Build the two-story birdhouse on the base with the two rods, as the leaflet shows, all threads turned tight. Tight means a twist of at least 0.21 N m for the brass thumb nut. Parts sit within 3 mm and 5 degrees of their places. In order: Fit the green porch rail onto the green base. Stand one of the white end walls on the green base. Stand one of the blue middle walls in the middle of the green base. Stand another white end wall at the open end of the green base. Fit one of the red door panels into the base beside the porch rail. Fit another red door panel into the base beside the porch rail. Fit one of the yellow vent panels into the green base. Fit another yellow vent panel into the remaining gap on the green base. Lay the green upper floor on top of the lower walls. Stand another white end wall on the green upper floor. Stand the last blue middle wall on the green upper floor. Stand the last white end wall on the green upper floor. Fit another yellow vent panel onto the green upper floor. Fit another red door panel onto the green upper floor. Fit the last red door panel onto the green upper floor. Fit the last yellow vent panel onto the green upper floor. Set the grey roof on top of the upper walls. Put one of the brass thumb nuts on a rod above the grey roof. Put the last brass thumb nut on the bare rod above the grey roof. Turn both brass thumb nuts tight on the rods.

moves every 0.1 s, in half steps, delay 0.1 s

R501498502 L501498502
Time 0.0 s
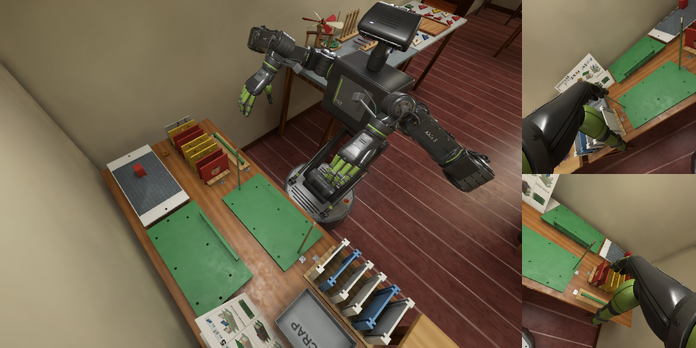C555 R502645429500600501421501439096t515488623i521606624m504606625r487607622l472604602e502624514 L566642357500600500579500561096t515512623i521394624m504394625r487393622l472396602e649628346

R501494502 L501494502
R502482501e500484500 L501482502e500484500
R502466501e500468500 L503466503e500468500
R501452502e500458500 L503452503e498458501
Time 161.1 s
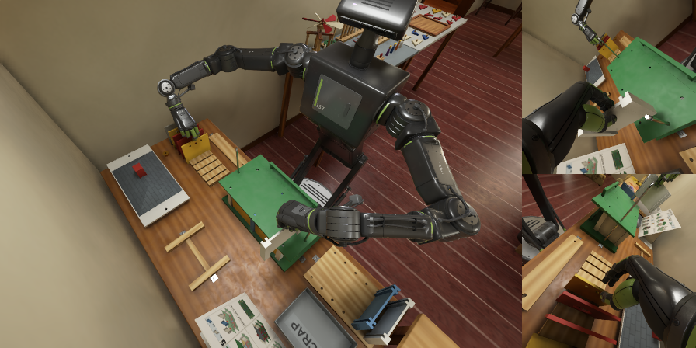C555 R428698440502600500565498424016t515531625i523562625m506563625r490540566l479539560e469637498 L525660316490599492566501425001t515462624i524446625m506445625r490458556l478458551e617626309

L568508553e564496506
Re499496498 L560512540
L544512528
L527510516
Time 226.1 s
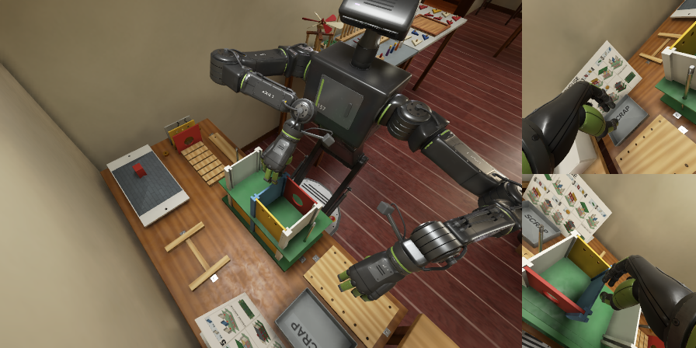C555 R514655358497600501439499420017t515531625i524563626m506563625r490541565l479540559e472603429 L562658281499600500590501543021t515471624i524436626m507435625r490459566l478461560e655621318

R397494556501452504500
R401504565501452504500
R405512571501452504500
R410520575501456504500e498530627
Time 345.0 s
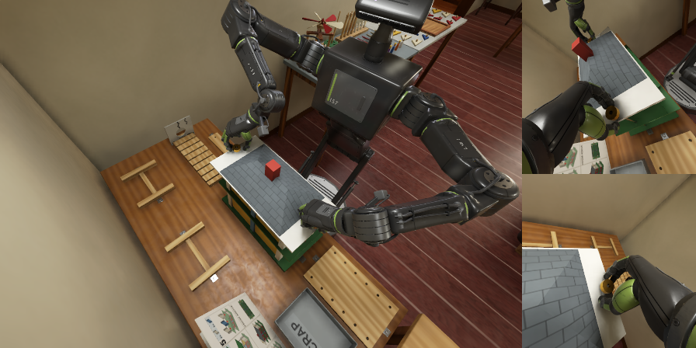C555 R484659390499600499400498495035t516522624i524572625m506572625r490540564l478539558e484581457 L544659318501600498577498436035t515478624i524428625m506428625r490459562l479461558e630610320

R501498502500416500500e470540584 L501498504501412502500r500500502
R499500502500424500500t499500501r500500501 L503500503499420502500r500500502
R499500504499430502500r500500501 L501500504500426500500
R501498502499432502500 L501498502500428500500e501460510
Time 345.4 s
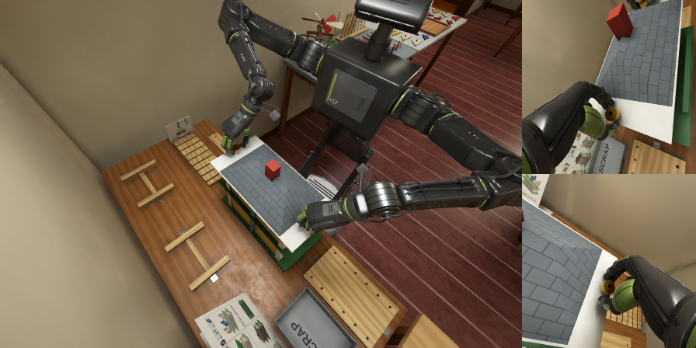C555 R484659391499600499422498438035t515522624i524572625m507572625r490540566l478539559e479588475 L544659318500600498600500495035t515478624i524428625m506428625r490459565l479461560e642602322

R501498502501432502500 L503498503500430500500r500501501e493472506
R501498502501432502500 L502498501501430502500e489500499
R501498502501432502500 L502498499501426502500
R500498500501432502500 L502500499500426500500
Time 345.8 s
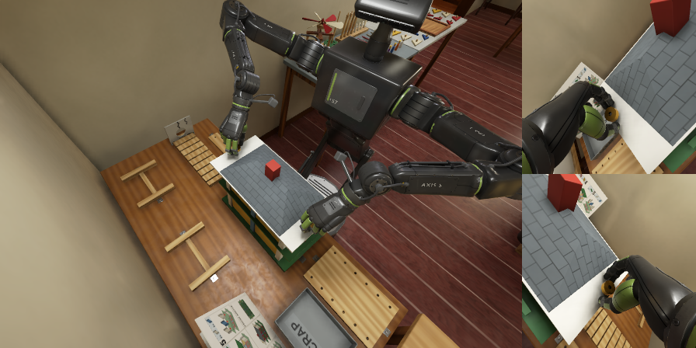C555 R484660391498600499463498407035t515522625i524572625m507572625r490540566l478539559e478593487 L544659318500600498589500546035t515478624i524428625m506428625r490460566l479461560e642597323

R498498501501432502500 L501496502498428501500
R499498502501432502500 L501498502498430501500
R501498502501432502500 L502498501500428500500
R502498501501426502500 L502498501500424500500
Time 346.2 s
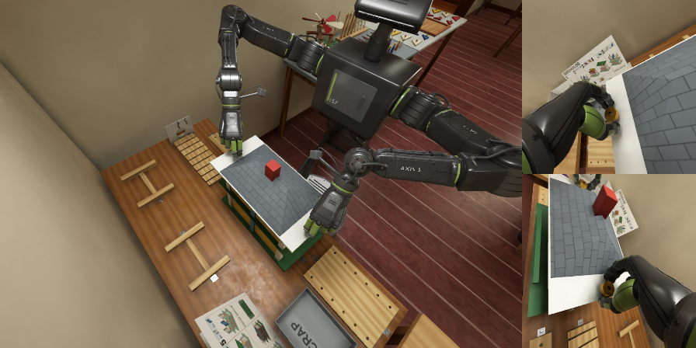C555 R483660390498600499506499400035t515522625i524572625m507572625r490540566l478539559e477598490 L544659318500600498558502581035t515478624i524428625m506428625r490460566l479461560e633595323

R502498501501422502500 L502498501500420500500
R502498501501414502500 L502500501500412500500e415492514
R502498499501404502500 L502498501500402500500
R502498499501398502500 L502496501500394500500e411506521
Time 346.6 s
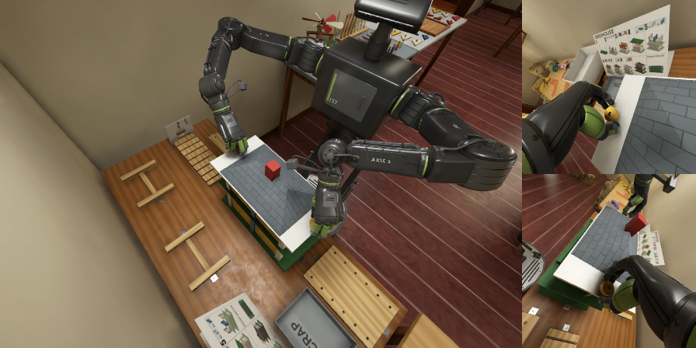C555 R483659390498600499567500426035t515522625i524572625m507572625r490540566l478539559e474605484 L544659318500600498492502600035t515478624i524428625m506428625r490460566l479461560e617593325

R502498499501396502500 L503500503500392500500e416500528
R504496499503394503500 L503498503500400500500e426488534
R504498501503396503500 L502496501498418501500e442486532
R504498501501404504500 L504496501498440501500e459490525
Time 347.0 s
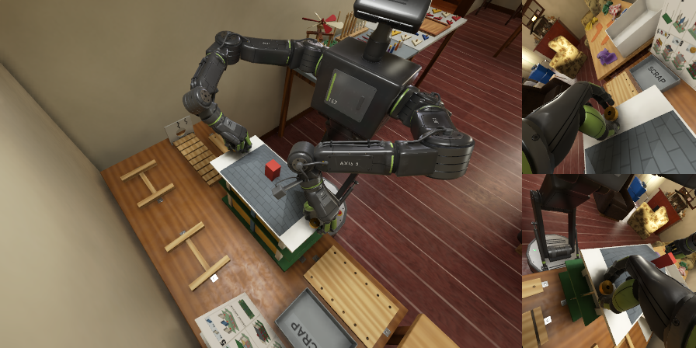C555 R483659390499600498599501485035t515522625i524572625m507572625r490540566l478539559e474608464 L544659319501600498430502572035t515478624i524428625m506428625r490460566l479461560e600592331

R504498501501420504500 L504498501500462500500
R504496501503440503500 L504498501501480502500
R502496501502462501500e514496465
R502498501501480502500
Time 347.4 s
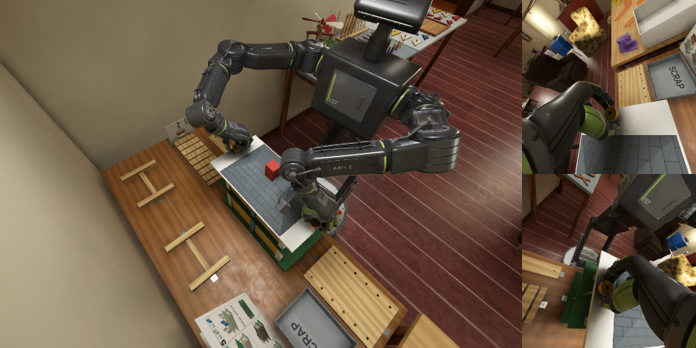C555 R484659390499600499589501547035t515522625i524572625m507572625r490540566l478539559e478608449 L544659319500600498411501545035t515478624i524428625m506428625r490460566l479461560e594591334

hold
L501498502
hold
R502498501500500500500
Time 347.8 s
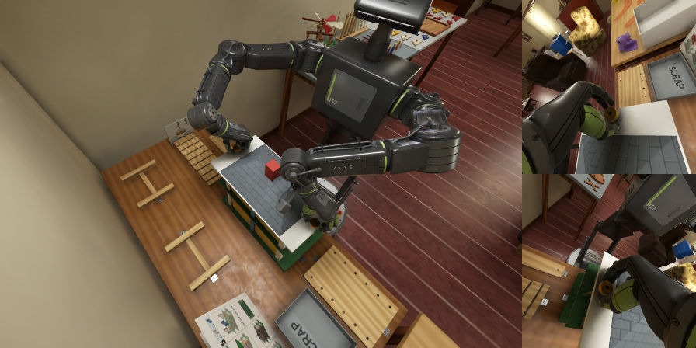C555 R484659390499600499586502551035t515522625i524572625m507572625r490540566l478539559e478607447 L544659319500600498411501545035t515478624i524428625m506428625r490460566l479461560e594591334

R501498502502502499500t500512500i500489500m500489500 Lt500490500i500510500m500511500
R500498500504504499500t500513500i500488500m500488500 L502496501500504500500t500488500i500512500m500512500
R500498500504510499500t500506500m500492500 L503496503500510500500t500489500i500511500m500511500
R501498502502516499500t501505498i499499499m499501499r500500499 L502498501500516500500t500498499i499499500m500499499
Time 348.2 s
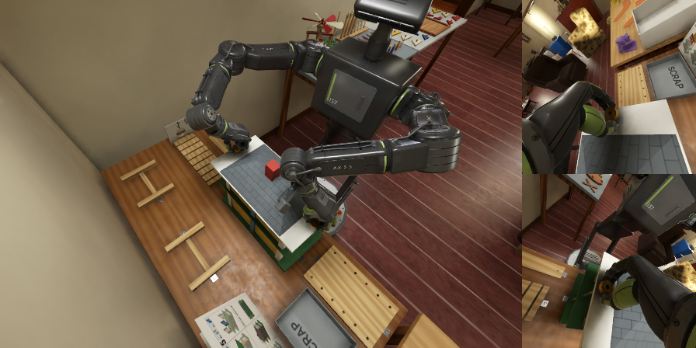C555 R483659390499600500587500550022t515528626i525566626m507565626r490540566l478539559e479608447 L544658319500600498412501547023t516473625i524435626m506435627r490460566l479461560e594591334

R501498502500534500500t501511496i498497498m499498497r500500497l501501498 L502498501500536500500t500492497i499500498m500501497r500499498l500499498
R501500502501568502500t502515495i498495497m499496497e486498547 L502500501500570500500t500486495i498503497m500504496r500500497l501500497e533478493
R501498504501594502500i498493498r500500497l501501497 L504500501500598500500t499488496l501500497
R503496505498604501500t503514496i499490498m500493498r500500497e479498592 L506498500500608500500t499486496i499507499m500507498r500500497l501499497
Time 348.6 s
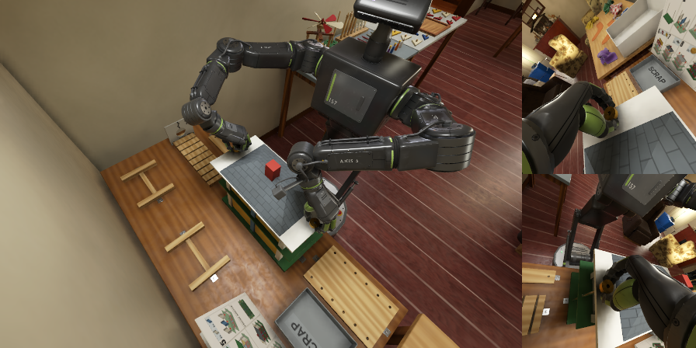C555 R483660390499600502599501514021t513530624i524567625m506566625r490540563l479540557e477608452 L544659319500600498437501577022t516471624i523435625m506435625r490460564l479461557e599588333

R505496503498606501500l500500498 L506498500500608500500r500500497l501500497
R505498503498606501500i499491498r500500497l500500498e494488595 L504498499500608500500l500500498e588496479
R505498503499604502500l500500498 L504498499500606500500r500499497l500500498
R505498503499602502500 L504498499500606500500
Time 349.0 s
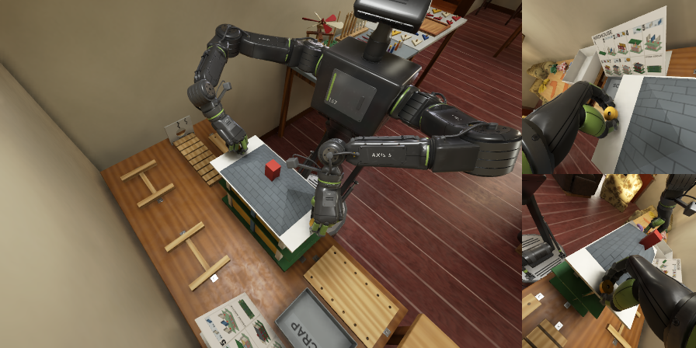C555 R483660390499600502580502439020t513530624i524565626m506565625r490540560l479540555e474606473 L544659319500600498513502599021t516472624i523436625m506435625r490460561l479461554e616585328

R504498501498596501500t505515496m500494498r500501497l500501498e510472561 L504498499500600500500r500499497l500499498e589526485
R506498500498584501500e515458540 L504498499500588500500
R506498500498576501500 L501498498500578500500
R506498500500570500500m500495498r500501499l500501498e515452509 L501498498502574501500t498487496r500499498l500499499
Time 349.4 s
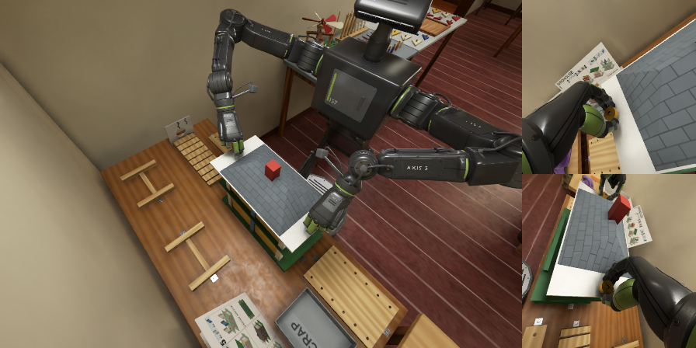C555 R482660391499600502524502403021t513529624i524565626m506564625r490541557l478541552e476600487 L544659319501600497574501567021t516471624i523435625m506435625r490459558l479460552e635589325

R508498500500568500500e512460497 L501498498502572501500
R508498500501568502500e503486489 L499498498501570502500
R506498500501568502500r499501499e494510485 L499496498498570501500i500505498r500498499l500499499
R506498500501568502500e490522476 L501496498500570500500
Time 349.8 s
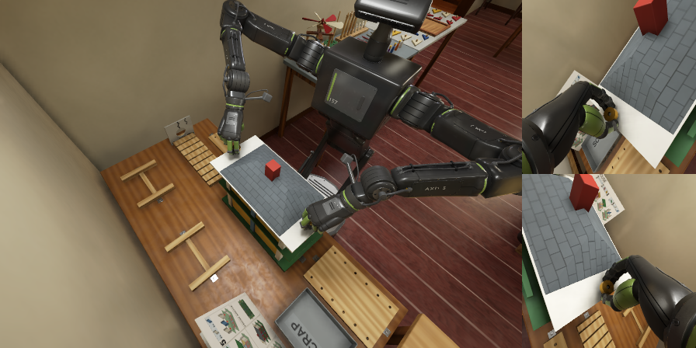C555 R483660391500600502473501404021t512529624i524565626m506565625r490542557l478542551e478593488 L544659319500600498598500519021t515473624i523437625m506436625r490458556l478459551e642595324

R506498500501568502500e487526466 L499496498500570500500
R504498501501570502500 L499496498500574500500
R504498499501580502500t507514496r500501500 L499494498500584500500
R504498499501588502500 L499494498500592500500
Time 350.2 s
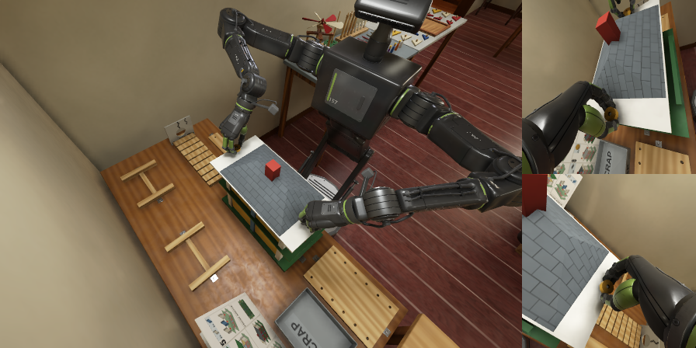C555 R483660391500600501428501431021t513530624i524566626m506565625r490543556l478542551e476597482 L544659319501600497594498466021t516473624i524437625m506436625r490457555l478458550e641602322

R504498499501596502500 L498496499500600500500
R504498499502602501500e521472391 L498496501501606498500e397518502
R503498497502604501500 L498496501501610498500
R501498498503606503500e530486401 L498496501499608498500
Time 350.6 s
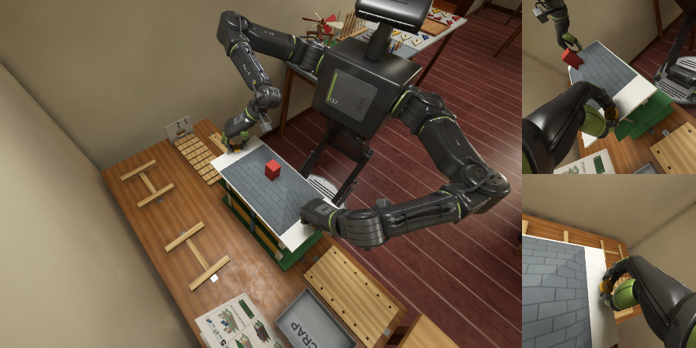C555 R483660391500600501401500487021t515530624i524566626m506565625r490543556l478542551e478593463 L544659319500600498554498416021t517472624i524436625m506436625r490457555l478458550e625609320

R502496499502606501500e537480412 L499496502499594498500
R502496499502604501500e542474423 L497496503499576498500
R500496500501590502500e536482439 L499496504499552498500
R500496500501570502500e530486455 L499496504499530498500
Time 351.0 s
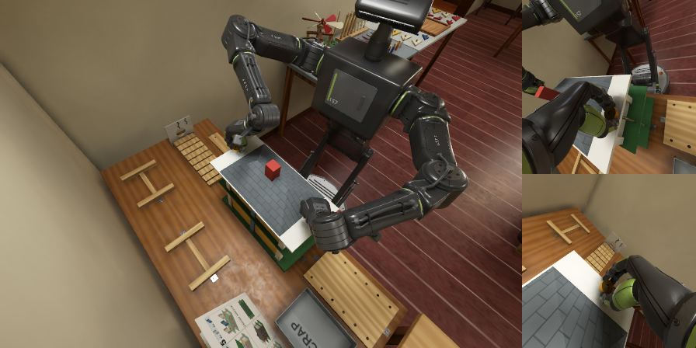C555 R484660390500600501426499567021t515530624i524566626m506565625r490543556l478542551e485589445 L544659319499600498483498401021t517471624i525435625m506435625r490457555l478458550e605610324

R500496500501548502500 L499496504499514498500
R500496500500528500500t503514496i498490497e511498480
R501496502500514500500
hold
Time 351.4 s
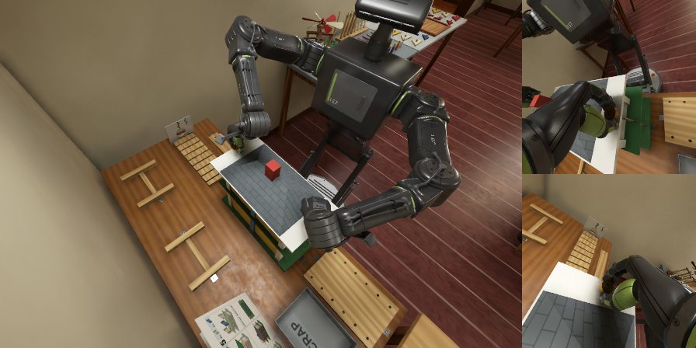C555 R484659390500600501450499587021t515530624i524566626m506565625r490543556l478542551e489587439 L544659319499600498474498403021t517471624i525435625m506435625r490457555l478458550e602610325

hold
Lt496488497
hold
R499496502
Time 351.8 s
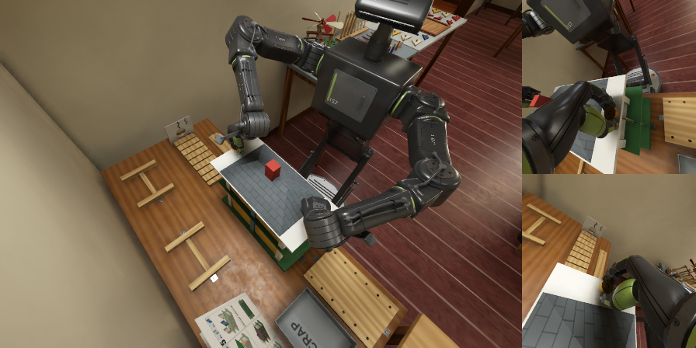C555 R484659390499600501451499587021t515530624i524566626m506565625r490543556l478542551e489586438 L544659319500600498474498403021t516471624i525435625m506435625r490457555l478458550e602610325

R497496503
hold
hold
R499496502498496501500t501508498i499495498m500497499 L499496502499496498500t498493498i499503499m500504499
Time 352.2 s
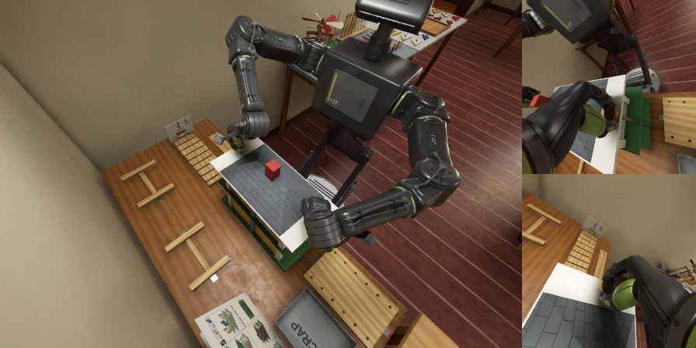C555 R483659390499600501451499587021t515530624i524566626m506565625r490543556l478542551e489586439 L544659318500600498474498403021t516471624i525435625m506434625r490457555l478458550e602610325

R499496504496492501500t500501500i500499500m500499500 L499496502499492496500t500499500i500501500m500501500
R499496504496486501500t500498500i500502500m500502500 L499496502499486496500t500502500i500498500m500498500
R499496504498474501500t500496500i500504500m500504500 L499496502499474498500t500504500i500496500m500497500
R499498502500442500500t500494500i500506500m500507500r500499502l500499501 L501498502498440501500t500506500i500495500m500495499r500501502l500501501e551498482
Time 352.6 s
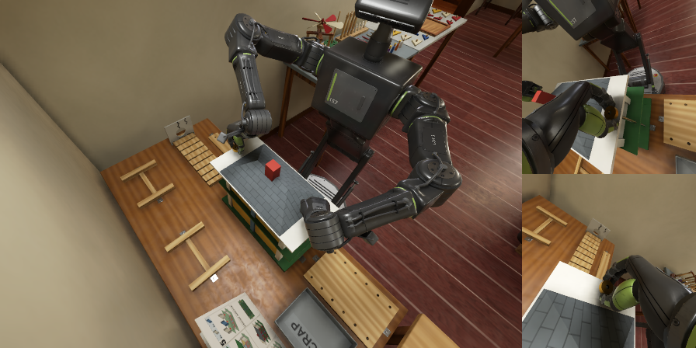C555 R483659390499600499444500583025t515527625i524568626m506566625r490543556l478542551e489586440 L544659318501600498482499402025t516472624i525433625m506432626r490457555l478458550e602610325

R501498504501412502500t500494500i500504500r500498503l500498504 L502498501498408501500t500505500i499495500r500502504l500501503
R505498505501398502500t500496500m500503500r500497505l501497504e484482556 L505496503500394500500i499496500m500498500r500504505l501502506e601492482
R505498503500396500500t500499500r500499506l501499505 L505494505500390500500i499499500r500502506l501501504
R503498503500396500500r500499504 L503496503500390500500i500501500r500501503
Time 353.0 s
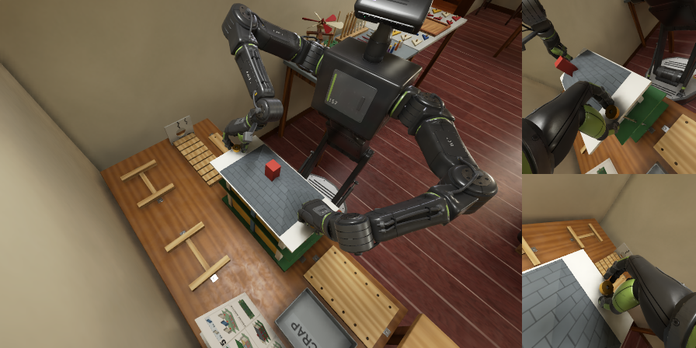C555 R483659390499600499409499541036t515521625i524572626m506572625r490541559l478540554e486582449 L544659318501600498537498407035t516477624i524427625m506428625r490459559l478459554e619609321

R501500504499398502500r500500504l500500502e475506587 L501498504500392500500i500502500r500500502l500500502e588478504
R499500504499408502500l500500502 L499498504499402502500r500500502
R499500504500418500500r500500502e474536583 L499498504499414502500e547456513
R499498502500424500500l501500502 L501498504501422502500t499500500r500500502l500500502
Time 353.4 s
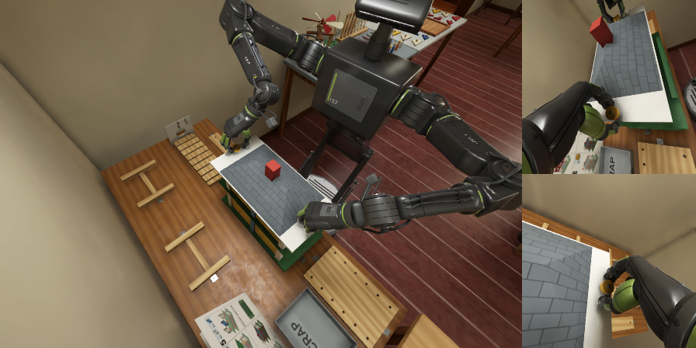C555 R483660391499600499405498468035t515522625i524572626m506572625r490540565l478539557e481583467 L544659318502600498592498461035t516478624i524428625m506428625r490460563l478460557e638605321

R499498502501430502500r500500501 L501498504501426502500r500500502
R501500502501434502500 L501500504500430500500
R501500502500434500500 L502498501500432500500l501501501e491476506
R499498502500432500500 L502498501500428500500e487502497
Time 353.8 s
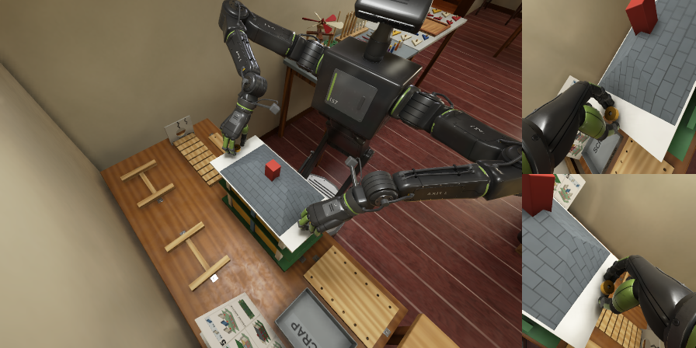C555 R483660391499600500441499419035t515522625i524572626m506572625r490540566l479539559e478591482 L544659318501600498598499522034t515478624i524428625m506428625r490460566l478460559e642595324

R501498502501430502500 L502498501498426501500e479522491
R500496500499430502500e496530524 L502498499498424501500e466530488
R500498500499430502500 L502498499498424501500
R499498502501430502500 L500498500498426501500
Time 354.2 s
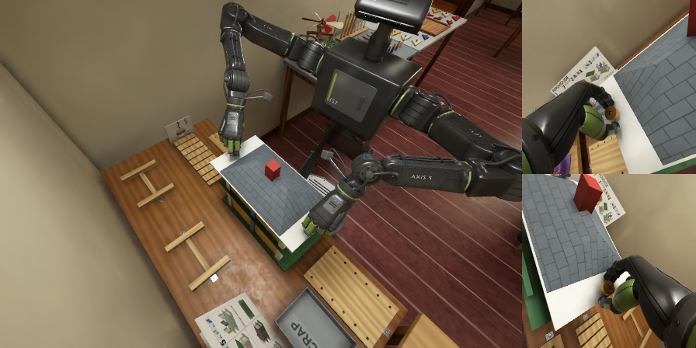C555 R483660391499600499488499401035t515522625i524572626m506572625r490540566l479539559e478596490 L545659318501600498572500570034t515478624i524428625m506428625r490460566l479461560e638598322

R499498502501428502500 L501498502500426500500
R501498502501422502500 L501498502500422500500
R502498501501420502500 L502498501500418500500
R502498501501412502500e489522443 L502498501498410501500e414480519
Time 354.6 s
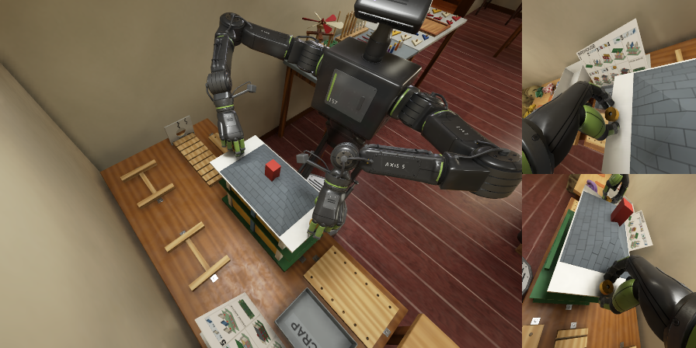C555 R482660391498600499535500406035t515522625i524572626m506572625r490540566l479539559e476603488 L544659318501600498530501595034t515478624i524428625m506428625r490460566l479461560e625596323

R502498501501402502500 L502498501498400501500
R502496499501396502500 L501496502498394501500e406490529
R502498499502396501500 L503500503499392498500e413482537
R504498499502394501500 L502496501500402500500e427484536
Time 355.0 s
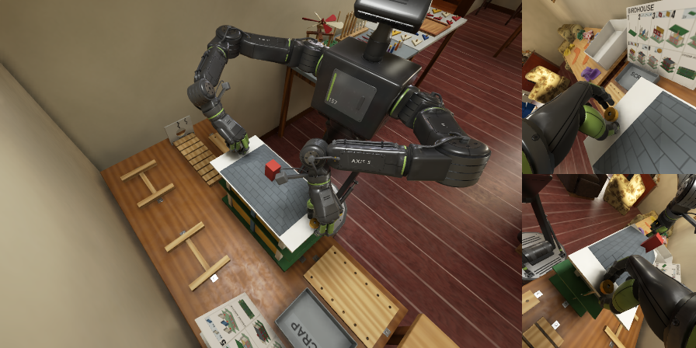C555 R482659390499600499592501460035t515522625i524572626m506572625r490540566l479539559e474607474 L544659319501600498450502586034t515478624i524428625m506428625r490460566l479461560e606594328

R504498501501394502500 L502496501498422501500e446490531
R504496501501406502500 L504496501498446501500e462494522
R504496501503424503500 L504496501500466500500
R504498501503446503500 L502496501500482500500
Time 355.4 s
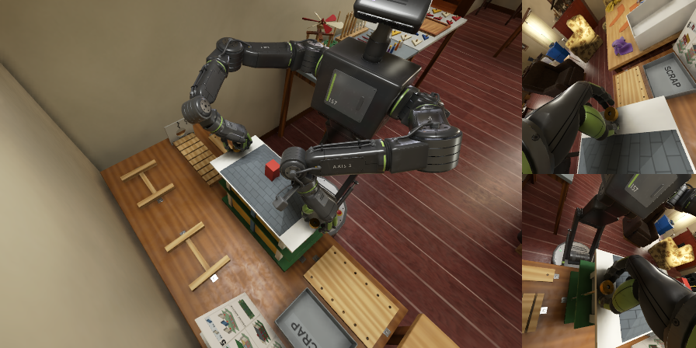C555 R483659390500600498595501532035t515522625i524572626m506572625r490540566l479539559e476608454 L544659319501600498413502549034t515478624i524428625m506428625r490460566l479461560e595590334

R502498501501466502500 L502500501
R501498502501484502500
hold
hold
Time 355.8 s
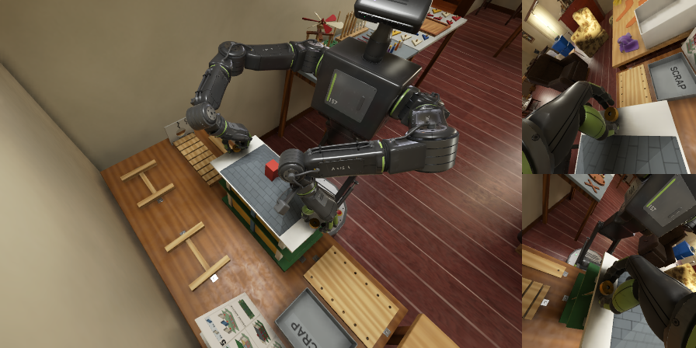C555 R483659390499600499585501552035t515522625i524572626m506572625r490540566l479539559e478608447 L544659319502600498411502545034t515478624i524428625m506428625r490460566l479461560e593591335

R502498501500500500500
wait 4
R504500501
hold
hold
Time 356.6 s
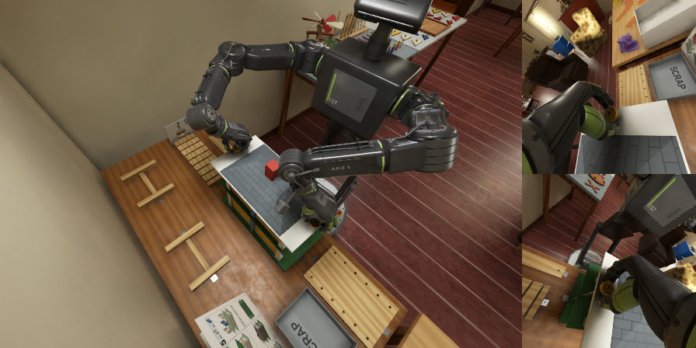C555 R483660390499600499585501552035t515522625i524572626m506572625r490540566l479539559e478609447 L544659319502600498411502545034t515478624i524428625m506428625r490460566l479461560e593591335

Rt500502500i500498500 Li500501500m500502500
R504498499502502499500t500513500i500487500m500489500 L502496501501504502500t500489500i500512500m500512500
R503496497504508501500 L503496503499508504500m500512500
R504496499502514501500t500506499i500493499m500489500e502492493 L503496503499512504500t500489500i500508500m500506500
R502498501500524500500t501504498i499495498m500500499 L502498501501524502500t501497499i499501499m500502498
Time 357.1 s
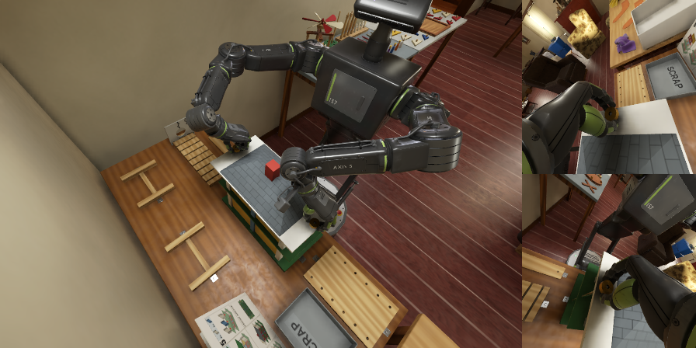C555 R483659390499600502587500549022t514528626i525565627m506565626r490540566l479539559e479609446 L544658319500600498412501548023t515473625i525435626m507436627r490460566l479461560e594590334

R501498502498554501500t501510497i498493498m500499498r500500498l500500499 L502500501500558500500t501492497i499504498m500504497r500499498l500500498e524482496
R501498502498586501500t502516495i498492497m500496497r500500497l500500497 L502500501500590500500t501487495i498507497m499507496r500500497
R502496501498602501500t503517496i498491498m500494498l501500497 L502500501500604500500t500485496m499506498l501500497
R502496501498604501500i498490497r500500497e483496593 L502500499500608500500i499507498r500500497e575486478
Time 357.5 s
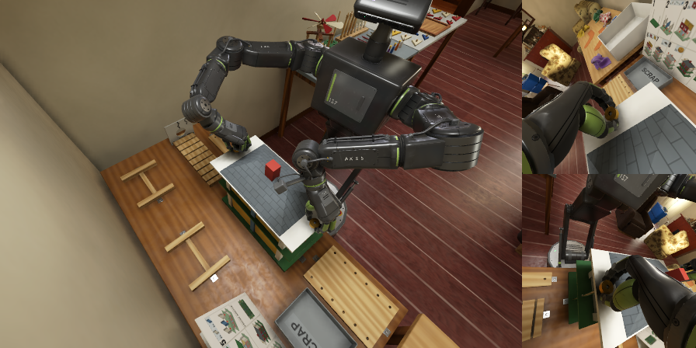C555 R483660390499600501599501513021t514529624i525565626m506565625r490540565l479539558e476608455 L544659319499600498438501579022t516473624i524435625m506436625r490460564l479461558e601587333

R504496501498604501500r500500497l501501498 L504498499498608501500i499508498m500506498r500500497l501499497
R504498501498604501500l500500498e498486594 L504500501498608501500e591504478
R504498501498604501500r500500497l500500498 L502500499500606500500r500500497l500500498
R504496501500600500500l500500498e510472570 L502500499500604500500l500500498e592526482
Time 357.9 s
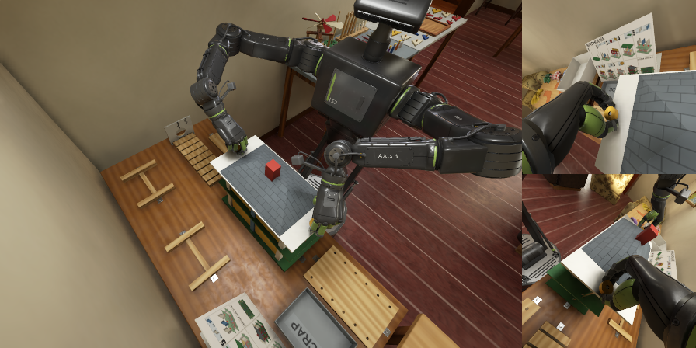C555 R483660390499600501573502431021t513528625i524564626m507564625r490540561l479540555e474606476 L544659319499600498525502597021t515472624i524435625m506436625r491460561l479460555e619585328

R506498500500590500500r500501497l500501498e513462548 L502500499500594500500r499500497l500500498
R506498500498578501500 L502500499498582501500
R506498500498572501500e515454517 L502498499500576500500r500499498l500499498
R506498500500570500500t506516495r500501498l500501498 L502498501500572500500
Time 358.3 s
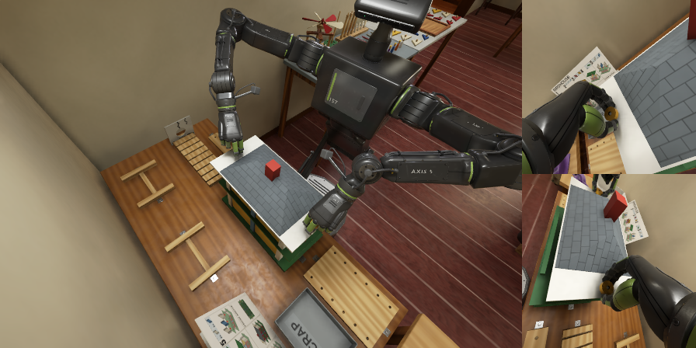C555 R483660390499600501517501401021t512528625i524564626m506564625r490541558l479540553e476600488 L544659318500600498580501561021t515472624i524435625m506436625r490460558l479460552e637590325

R508498500500568500500e507476494 L500498500500572500500
R506498500501568502500e497506488 L500498500499572502500t500486496i499507498r499498499l500499499e516542490
R506498500501568502500t508516496i499492498r499501499l500501500e490522478 L500496500499572502500e509556485
R506498500501570502500e487526466 L502496499498572501500
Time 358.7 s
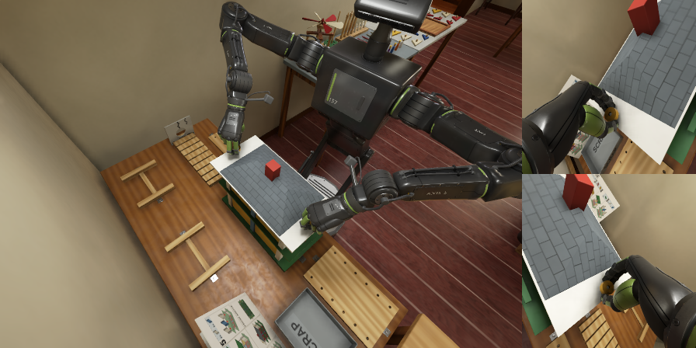C555 R483660391500600501466501406021t512529624i524564626m506565625r490542556l478541551e478595488 L544659318500600498599501511021t515473624i523436625m506437625r490458556l478459551e643597323

R504498501501572502500e490518453 L502496499498574501500
R506498498501578502500 L500496500498582501500
R506496498502586501500 L500496500500592500500
R506498498502594501500i498490497m499494497r500501500 L500496500500600500500
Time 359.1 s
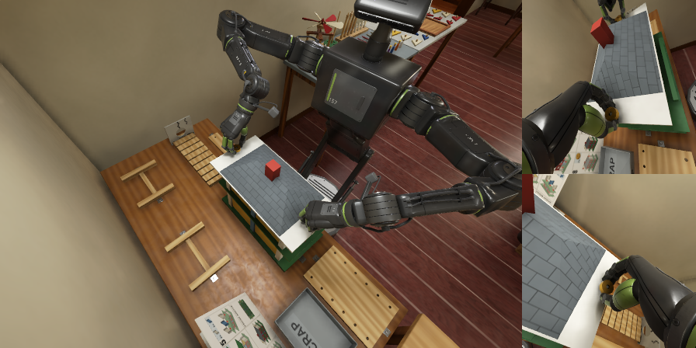C555 R483660391500600500421500439021t514529624i525565626m506565625r489542556l478542551e476598480 L544659319500600498589499455021t515473624i524436625m506437625r490458556l478458551e640606321

R505498497502600501500e519470392 L500496500498604499500e402516497
R503496497502604501500e527470391 L501496502498608499500
R502496499502606501500 L501498502499612498500
R504496499502606501500e536480408 L501498502499600498500t498487496i499508498m500504499r500499500e390502523
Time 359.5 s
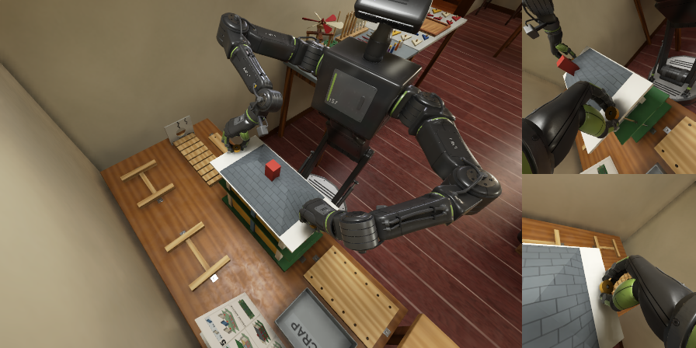C555 R483660391500600500400500509021t514529624i525565626m506565625r490543556l478542551e479593460 L544659319499600498532498405021t516472624i524435625m506437625r490458556l478458551e621610320

R501496498502606501500e545466414 L501498502499582498500
R501496498502596501500e543470429 L501496502498560499500
R502496499501578502500e532484448 L501496504497538497500
R502494499501556502500 L501496504497518497500
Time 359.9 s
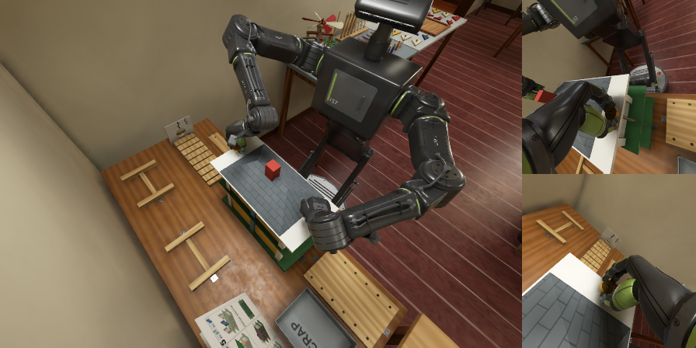C555 R483660390500600501432499573021t515529624i525566626m506564624r490543556l478542551e486588443 L544659319498600499479499402021t515471624i524434626m506436626r490457556l478458551e604611324

R500494500502534501500
R500496500502518499500 L502496501498502499500
Lt497488497m500506498
Ri498488497
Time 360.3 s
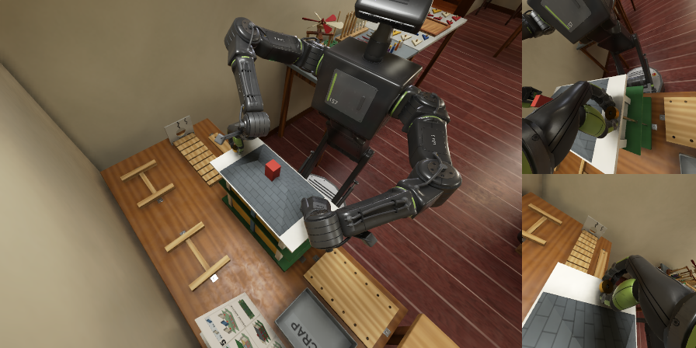C555 R484660390499600501451499587021t515529624i525566626m506564624r490543556l478542551e488588439 L544659319498600499474498403021t515471624i524434626m506436626r490457556l478458551e602610325

hold
Rt504514496i498489497m500495499 L501498502t499489497
R501496502499498502500t502507498i499495498m500498499 L501498502499500498500t500495499i499504499m500503499
R502496501497494503500t500499500i500501500m500501500 L500498500499496496500t500501500i500499500m500499500
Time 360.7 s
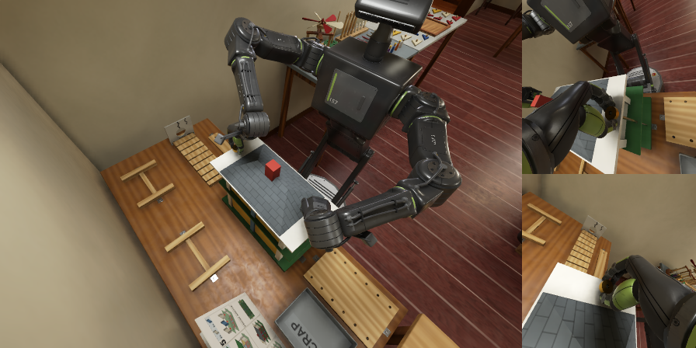C555 R484660390499600501451499587021t515529624i525566626m506564625r490543556l478542551e488588439 L544659319499600499474498403021t514471624i524434626m506436626r490457556l478458551e602610325

R502496501496488501500t500498500i500502500m500502500 L500498500499488496500t500503500i500498500m500498500
R501496502498480501500t500496500i500504500m500504500 L501498502497480497500t500505500i500496500m500496500
R501498502500456500500t500493500i499507499m500508500r500499502l500499502 L502498501498456499500t501506500i500495500m500493500r500501502l500501502
R503498503500422500500i499505499r500497504l500499503e492482533 L504496501498422501500i499495499r500503504l500501503
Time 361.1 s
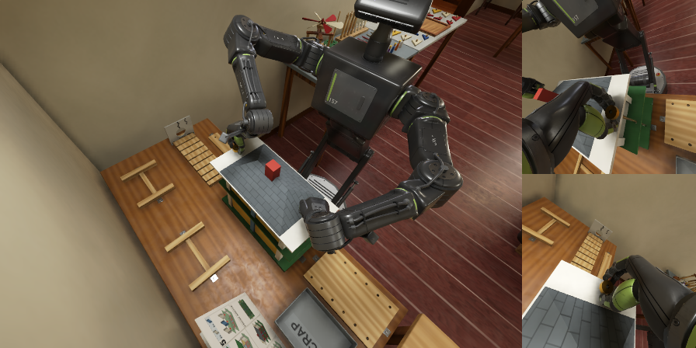C555 R483660390498600499440500580028t515526624i525569626m506568625r490543556l478542551e488587441 L543659318500600498487498401028t514475624i524430626m506432626r490457556l478458551e603611325

R505498505501402502500t500497500i499502500m501503501r501497505l501498505 L507496502500398500500i499498499m500497499r500502506l501502506
R505498505501396502500m501499500r500499506l501499503 L507494502500390500500r500501503l500500504e605492483
R503498503501398502500i500499500r500500504l501498504 L503496503500392500500i500501500r500500502l500500502
R499500504501398502500r500501503e476502583 L501498504501392502500r500500502l500500502e595480500
